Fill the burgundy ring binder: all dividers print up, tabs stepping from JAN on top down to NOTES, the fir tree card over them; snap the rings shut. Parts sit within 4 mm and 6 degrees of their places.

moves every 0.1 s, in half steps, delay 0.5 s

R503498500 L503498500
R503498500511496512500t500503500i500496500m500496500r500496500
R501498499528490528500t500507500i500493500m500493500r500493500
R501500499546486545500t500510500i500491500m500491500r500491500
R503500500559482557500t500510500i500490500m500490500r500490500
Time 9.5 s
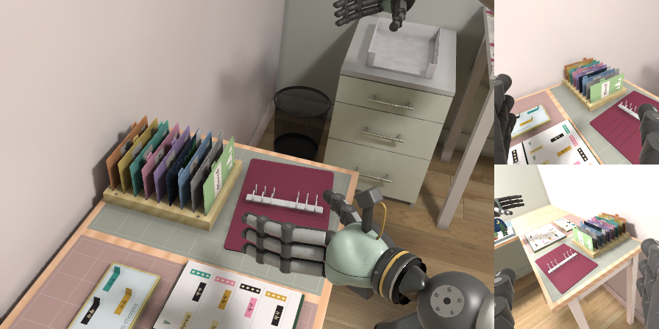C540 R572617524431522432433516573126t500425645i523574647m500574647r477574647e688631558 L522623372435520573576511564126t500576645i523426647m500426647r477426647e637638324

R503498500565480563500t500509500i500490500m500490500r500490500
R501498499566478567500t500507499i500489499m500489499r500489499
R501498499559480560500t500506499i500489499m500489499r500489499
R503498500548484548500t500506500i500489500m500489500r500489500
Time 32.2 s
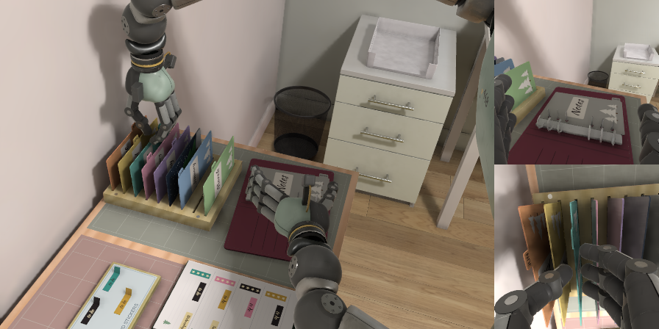C540 R461659465501600500595499470008t500487645i523512646m500512646r477512646e532562473 L530660430494516599600508505126t500576645i523426647m500426647r477426647e593660316

R503498500
Rt500501500i500499500m500499500r500499500
Rt500504500i500495500m500496500r500496500
hold
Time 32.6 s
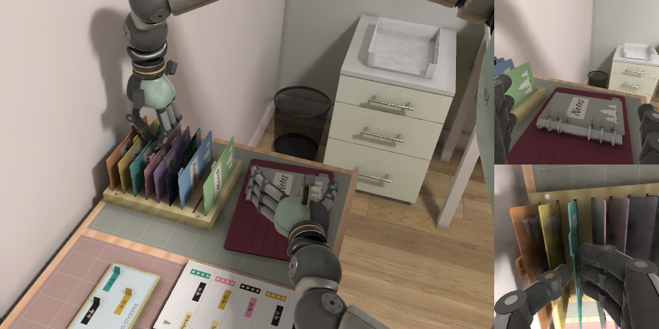C540 R461661465501600500595499470008t500487645i523512646m500512646r477512646e532565473 L530660430494516599600508505126t500576645i523426647m500426647r477426647e594659316

Rt500504500i500495500m500496500r500496500
Rt500504500i500495500m500496500r500496500
Rt500502500m500496500r500496500
Rt500502499i500499499m500499500r500499500
Rt500508495i500496497m500498498r500497498
Rt500514493i500493497m500495497r500495497
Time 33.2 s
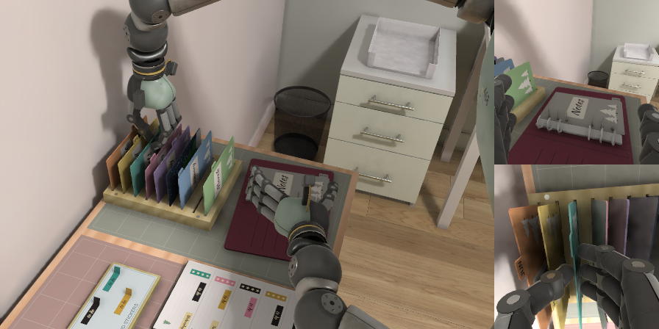C540 R461661465501600500595499470001t500490645i523508647m500509646r477508646e532565473 L530660430494516599600508505126t500576645i523426647m500426647r477426647e594659316

Rt500515493i500492497m500494497r500494497
R503496500i500492497r500493497
R503482500m500493497
R503462500
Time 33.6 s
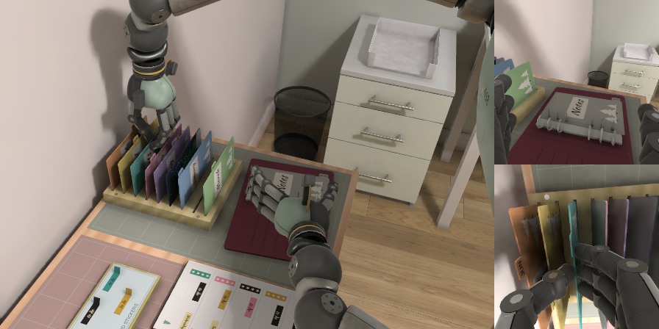C540 R461661465501600500595499470000t500491645i523507646m500507646r477507647e532565473 L530660430494516599600508505126t500576645i523426647m500426647r477426647e594659316

R504432499
R503408497
R504400499
R504408499
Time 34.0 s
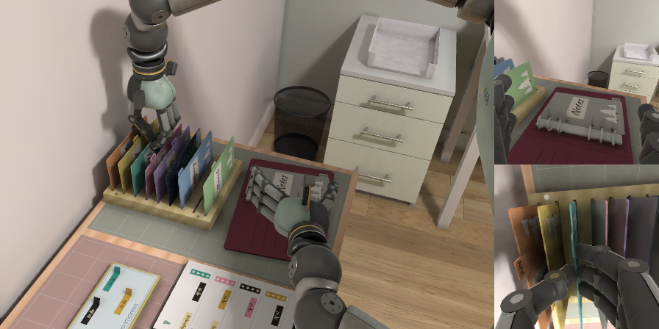C540 R461660465501600500595499470000t500492644i523507647m500507646r477506646e532564473 L530660430494516599600508505126t500576645i523426647m500426647r477426647e594659316

R504444499
hold
hold
hold
